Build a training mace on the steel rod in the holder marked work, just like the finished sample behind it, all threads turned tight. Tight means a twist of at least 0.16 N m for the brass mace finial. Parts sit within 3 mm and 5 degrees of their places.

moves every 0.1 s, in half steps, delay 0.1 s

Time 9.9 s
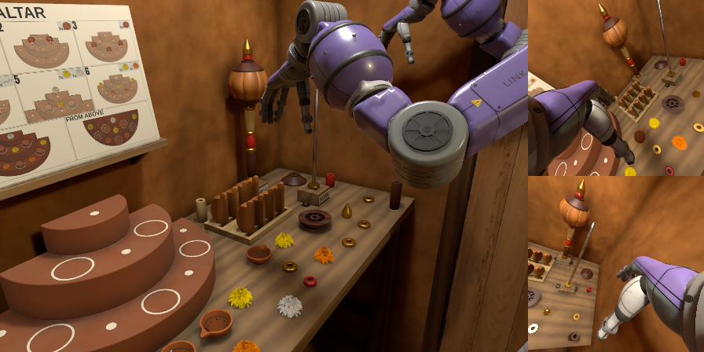C522 R592527529500600500446500584096t515488623i521606624m504606625r487607622e665523498 L514551449500600500554500416096t515512623i521394624m504394625r487393622e554540370

hold
B500501499
B501505495
B502510490
B503514485
B504519481
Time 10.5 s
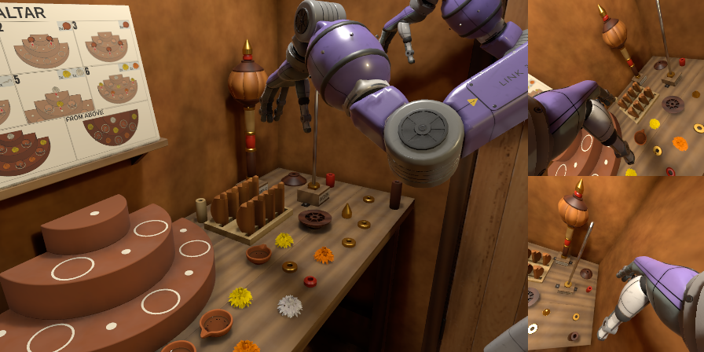C522 R592526530500600500447500585096t515488623i521606624m504606625r487607622e664523497 L514550450500600500553500415096t515512623i521394624m504394625r487393622e551540371

B505523477
B506527473
B507530469
B508533466
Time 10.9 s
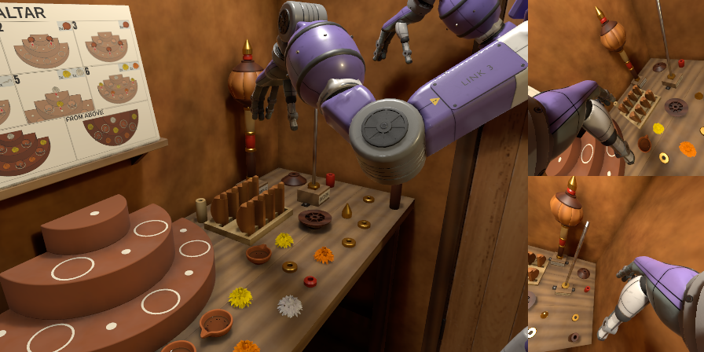C522 R591526531500600500453500588096t515488623i521606624m504606625r487607622e661523493 L508551456500600500547500412096t515512623i521394624m504394625r487393622e540540375

B508535464
B509537462
B509537461
B509538460
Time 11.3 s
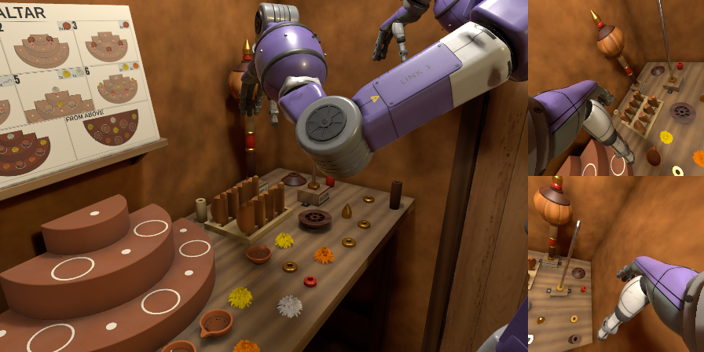C522 R590527532500600500462500593096t515488623i521606624m504606625r487607622e656523488 L499551467500600500537500407096t515512623i521394624m504394625r487393622e523540383

B509538461
B509537462
B508536463
B508534465
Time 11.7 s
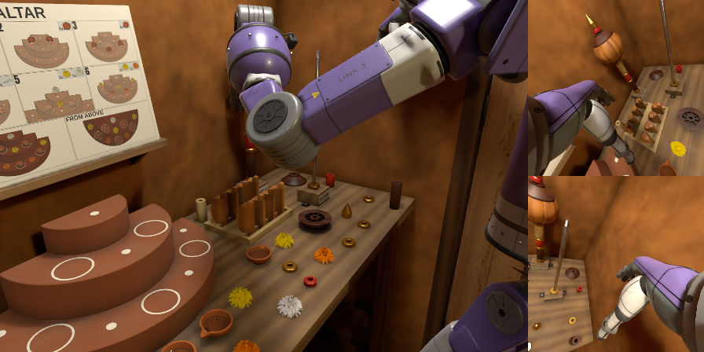C522 R590527534500600500473500596096t515488623i521606624m504606625r487607622e650523483 L492551480500600500526500404096t515512623i521394624m504394625r487393622e506540394

B507532467
B506528471
B505524475
B505520479
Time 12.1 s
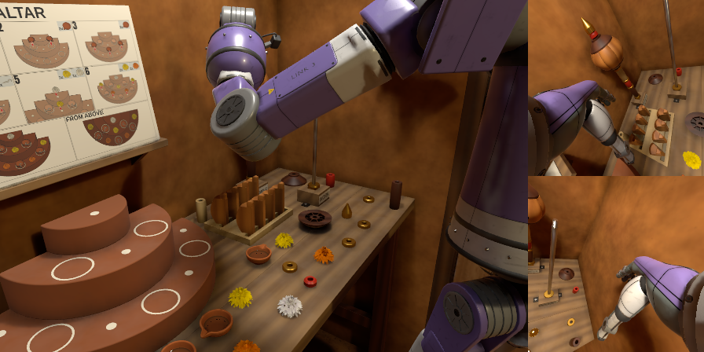C522 R589527536500600500484500599096t515488623i521606624m504606625r487607622e643523478 L486551493500600500516500401096t515512623i521394624m504394625r487393622e490540406

B504517483
B503512488
B501507493
hold
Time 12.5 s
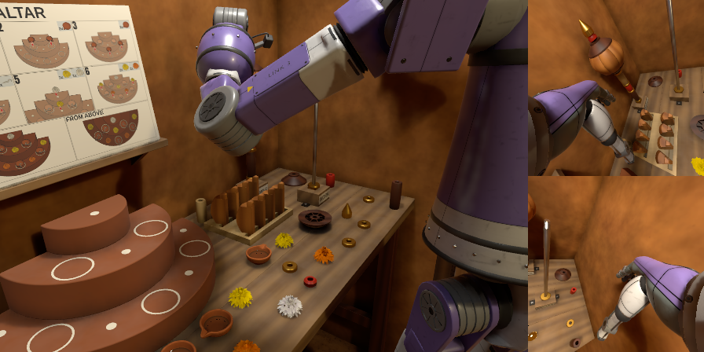C522 R589527538500600500488500599096t515488623i521606624m504606625r487607622e641523477 L484551499500600500511500401096t515512623i521394624m504394625r487393622e485540411

hold
hold
hold
hold
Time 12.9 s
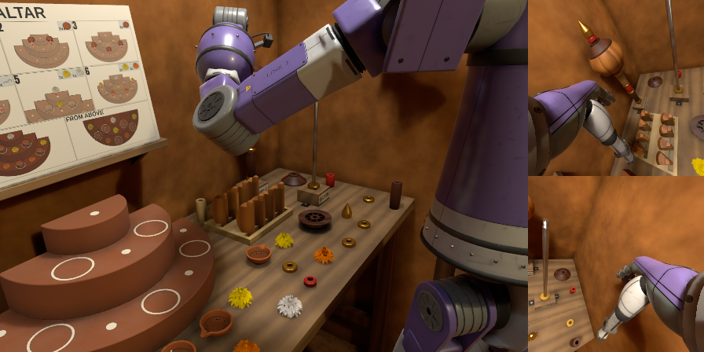C522 R590526537500600500489500599096t515488623i521606624m504606625r487607622e641523477 L484551499500600500511500401096t515512623i521394624m504394625r487393622e485540411

hold
hold
R500504500 L500504500
R500524503497500500500e493526504 L500520500497500500500e494508497
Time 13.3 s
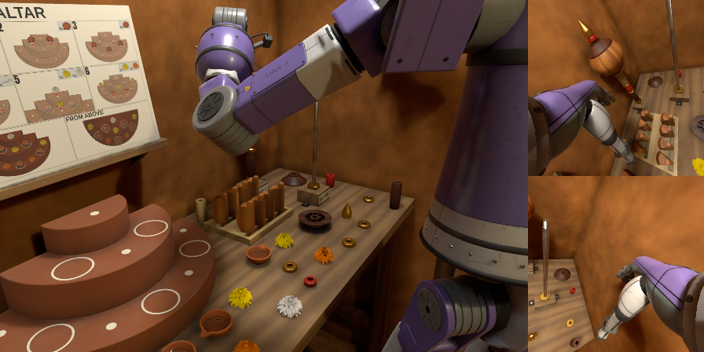C522 R589527537500600500489500599096t515488623i521606624m504606625r487607622e641523477 L484551499500600500511500401096t515512623i521394624m504394625r487393622e485540411

R499546504496500499500e488554513 L500542500496500499500e487520496
R500564503496500499500e487578520 L500560500496500499500e483534495
R500556500e487580520 L500556500e481538491
R500546500e486572517 L500546500e483536492
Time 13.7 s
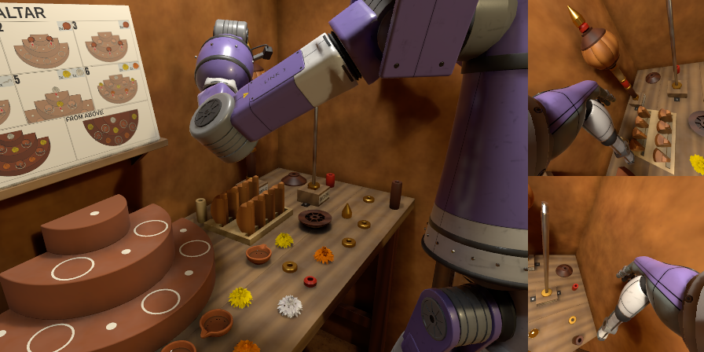C522 R589536538500600497488503599096t515488623i521606624m504606625r487607622e639533479 L484559499500600497511497401096t515512623i521394624m504394625r487393622e483544410

R499538499e486562517 L500538500e484534496
R501534499e489556520 L499536499e486534498
R501532499e501548523 L500534500e487534496
R499532499e519534529 L500536500503500500500e487534496
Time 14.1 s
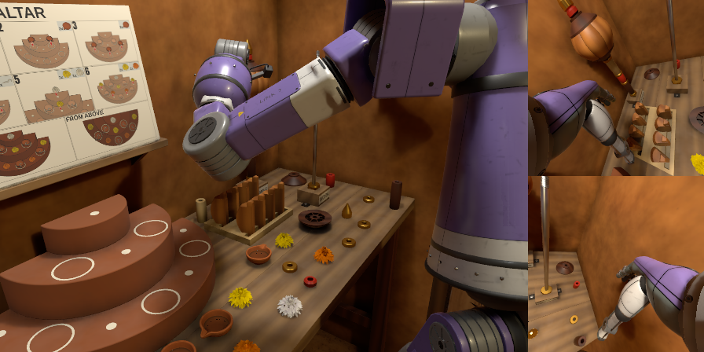C522 R589545538500600498489502599096t515488623i521606624m504606625r487607622e637548482 L484569498500600498511498401096t515512623i521394624m504394625r487393622e480552409

R500530500503500500500e534524531 L500532500e487532496
R501524499e529520530 L500526500e486528498
R501508499501500501500e516512524 L499510501503500500500e486514500
R500498497501500501500e507502512 L500500500e490502499
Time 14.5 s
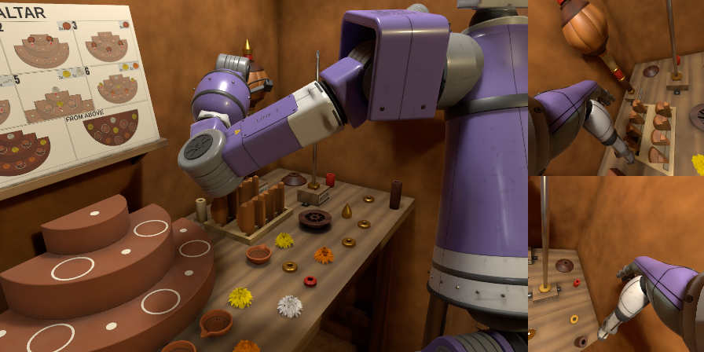C522 R589552537500600499489501599096t515488623i521606624m504606625r487607622e642554490 L484576499500600499511499401096t515512623i521394624m504394625r487393622e476559408

R499494499
L500500500
hold
hold
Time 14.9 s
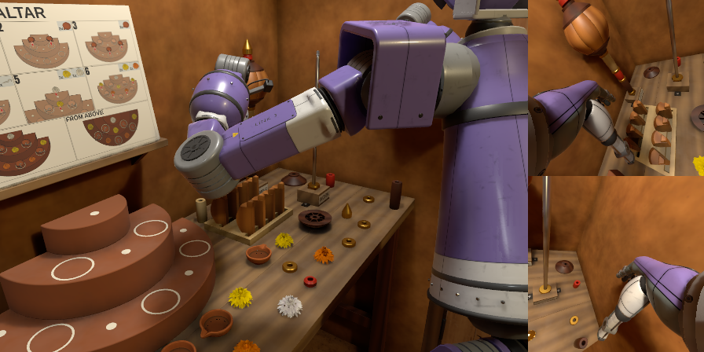C522 R589551537500600500489500599096t515488623i521606624m504606625r487607622e642554490 L484575499500600500511500401096t515512623i521394624m504394625r487393622e476559408

Rm500499500
Ri498500500m500488501r500494501
Ri496500500m500457488r500467498
Ri495500500m502442464r502439474
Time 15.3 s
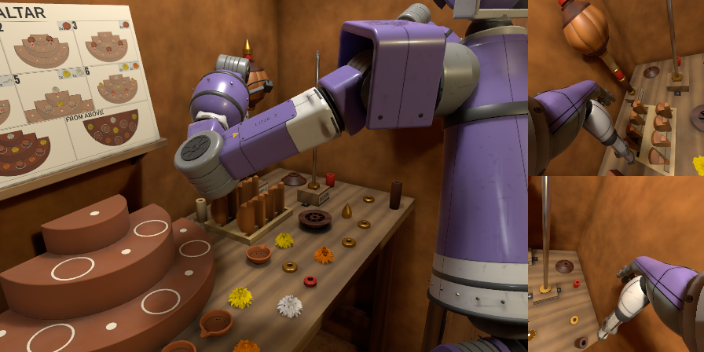C522 R589551537500600500489500599094t515488623i519606624m504588625r487595623e642554490 L484576499500600500511500401096t515512623i521394624m504394625r487393622e476559408

Rm502457455r502445453
Ri498500500m502481466r505471451
Rr502493473
Rm500498493
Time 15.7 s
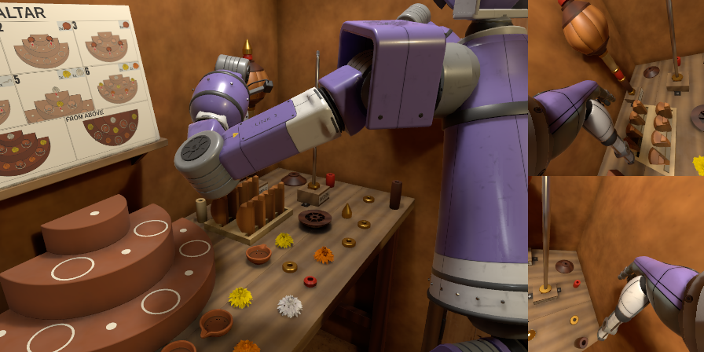C522 R589551537500600500489500599072t515488623i516605624m506544580r490540573e642554490 L484576499500600500511500401096t515512623i521394624m504394625r487393622e476559408

Rm500500495r500500495
R496510499500496500500t500505501i500495501
R489530495500488503500t500510501i500490501e520514494
R478554488499478507500t500512501i500488501e532528486
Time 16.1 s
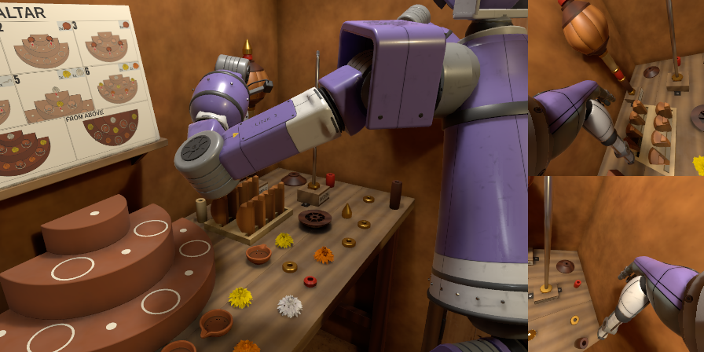C522 R589553537500600500486500599067t515491624i515602625m506544574r490540566e643554490 L484576499500600500511500401096t515512623i521394624m504394625r487393622e476559408

R470574480498470511500t500511499i500487495e530548476
R464584471496466513500t500511494i500487488
R463586463496464513500t500512486i500487483
R465582459496464513500t501511484i500496492
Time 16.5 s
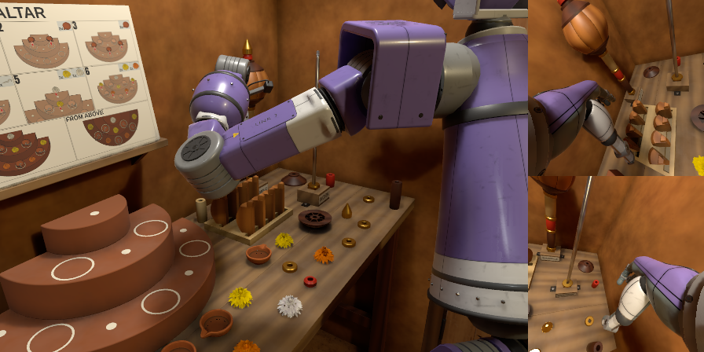C522 R582568532492600497465500594042t515507621i516583617m506544574r490540566e648563485 L484576499500600500511500401096t515512623i521394624m504394625r487393622e476559408

R466580454495464511500t500504491i500498494
R466578449493464510500t499502498i500500499
R466576443492464512500t499505500i500494498m500500499r500500499
R468572440492464512500t500502499i500498500m500499500r499500500
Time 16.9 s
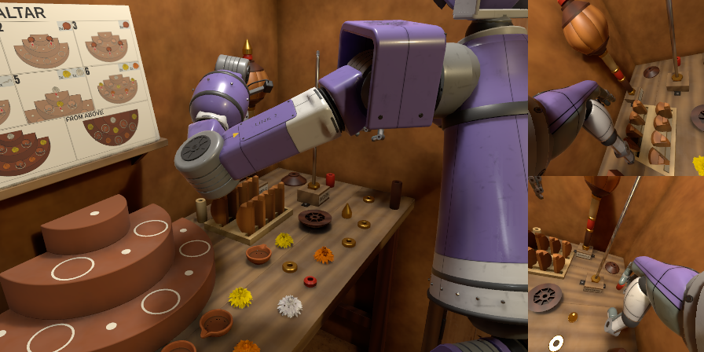C522 R574585522486599491442500581032t515514610i516579609m506544574r490540566e651575477 L484576499500600500511500401096t515512623i521394624m504394625r487393622e476559408

R470572436492464512500t501506498i501495499m500500498r500500498
R469570430490464510500t501499498i500502499m500500501r500500501
R469566427490464507500r500500501
R471562426490464507500t500497499r500500501
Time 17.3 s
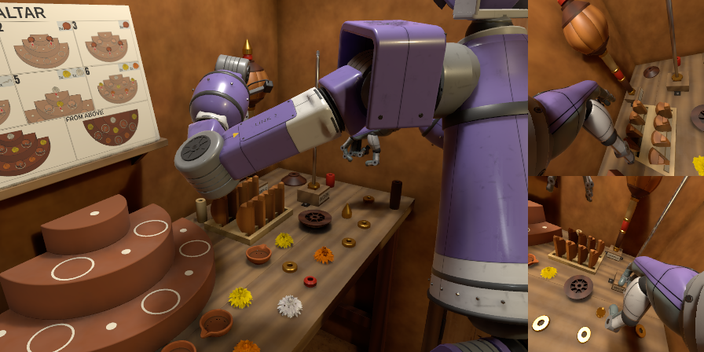C522 R567600507483596480423499563027t516518607i516576608m506544574r490540566e654583469 L484576499500600500511500401096t515512623i521394624m504394625r487393622e476559408

R471560423489462509500
R473554420488462507500
R475552419487464505500
R476556423490468505500
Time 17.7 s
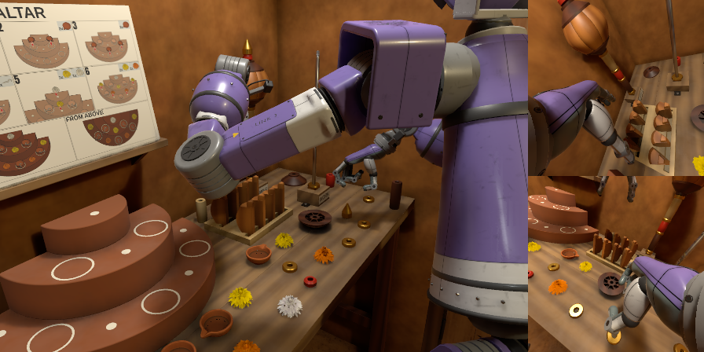C522 R560613488486593467407499537030t516516607i516578608m506544574r490540566e652589462 L484576499500600500511500401096t515512623i521394624m504394625r487393622e476559408

R481568433492474503500
R487574449493482502500
R493566472496492502500
R497548486
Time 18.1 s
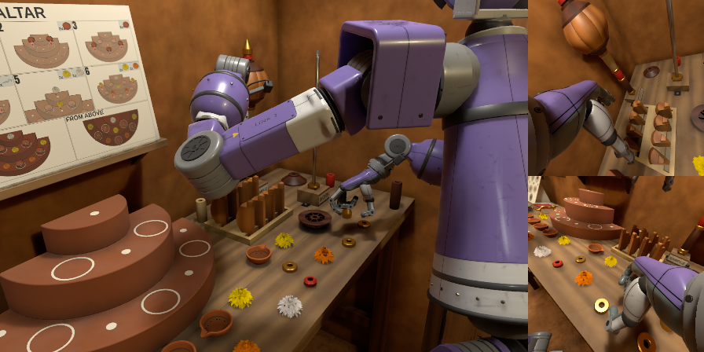C522 R557626478489591461403499524030t516516607i516578608m506544574r490540566e651592457 L484576499500600500511500401096t515512623i521394624m504394625r487393622e476559408

R498524496
hold
hold
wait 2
R498516493t500501500i500499500
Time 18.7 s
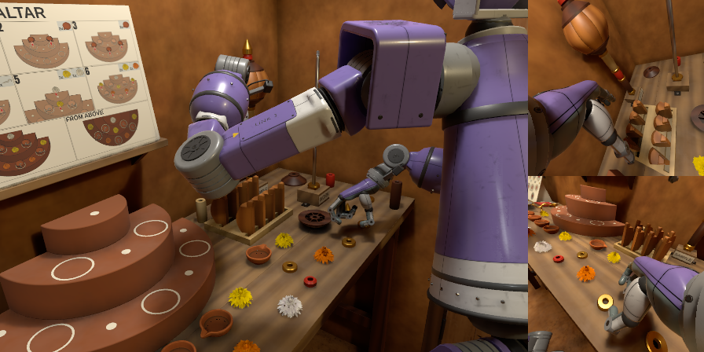C522 R557630477489591461403498524030t516516607i516578608m506544575r490540566e650593455 L484576499500600500511500401096t515512623i521394624m504394625r487393622e476559408

R495534485t500505499i500495499m500500498r500500498
R492542482t500502500i500498500m500500499r500500499
R494538483m501500500r500500501
R494534486501500501500m500500501r500500501
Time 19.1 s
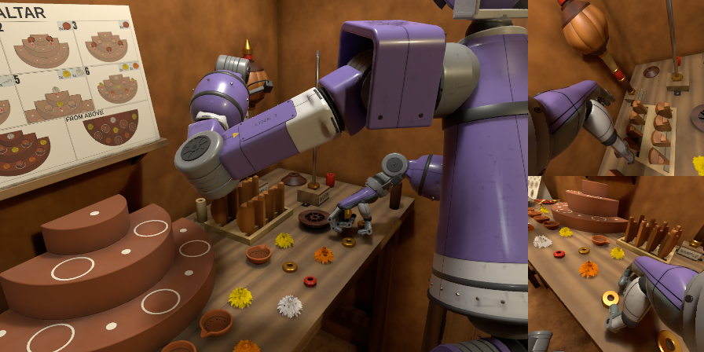C522 R556637474489591461403498524025t516519606i516575607m506544573r490540565e650594453 L484576499500600500511500401096t515512623i521394624m504394625r487393622e476559408

R495530487t500499500
R497518492
hold
hold
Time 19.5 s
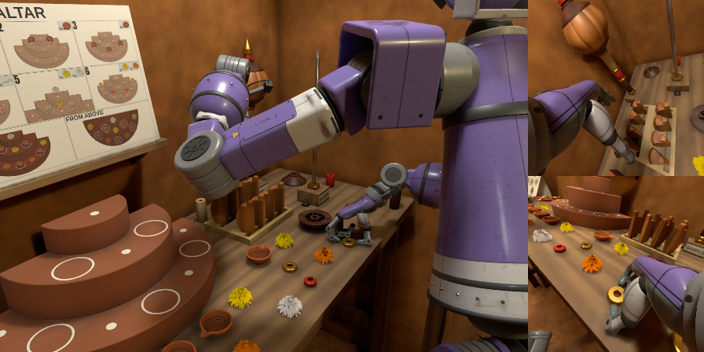C522 R555642472488591461403498524027t516518607i516575608m506544574r490540566e649596450 L484576499500600500511500401096t515512623i521394624m504394625r487393622e476559408

R501502501t500503500i500497500
Rt501509500i501492500
Rt501506500i500499500
R500502500t500503499i500498499m500500499r500500499
Rt500504498i501496498m500500497r500500497
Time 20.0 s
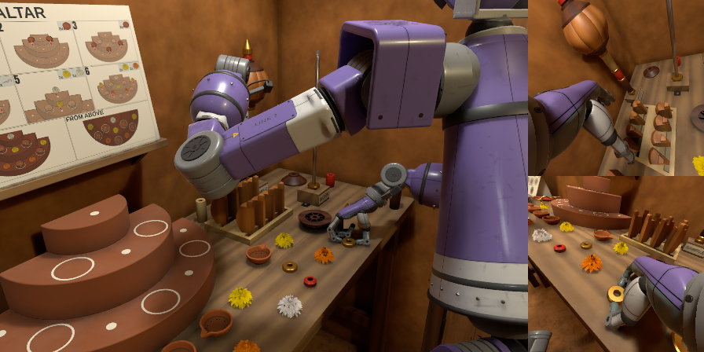C522 R555642472488591461403498524019t517523607i517571608m506544574r490540566e649596450 L484576499500600500511500401096t515512623i521394624m504394625r487393622e476559408

Rt500506498i501493497
Ri501494498m500500497r500500497
Rt500506499i501494499m500500497r500500497
R500496500t500502500i500498500m500500497
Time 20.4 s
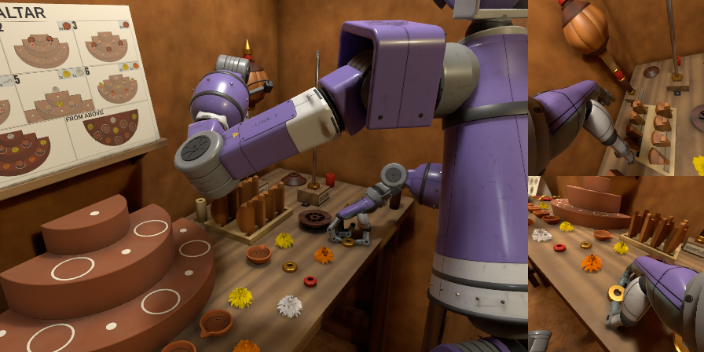C522 R555642472488591461403498524018t517524606i517570607m506544571r490540563e649596450 L484576499500600500511500401096t515512623i521394624m504394625r487393622e476559408

R500478500m500500497r500500497
R500454500m500500497
R500424506500502500500t501504499i501496499m500500497r500501498
R499404516
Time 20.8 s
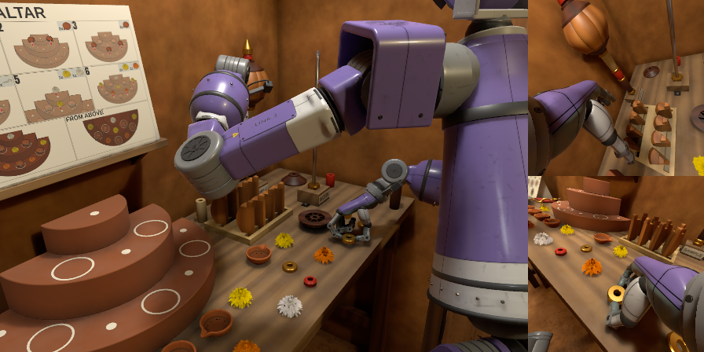C522 R555635472488591461403498524019t517524606i517570607m506544567r490540559e650595452 L484576499500600500511500401096t515512623i521394624m504394625r487393622e476559408

R500400533500506500500t501505499i501495499m500501498r500501499
R500406550500510500500t500506498r500501498
R499414565499514499500t500507498i500494498m500501498
R498418575499514499500i501493498r500501498
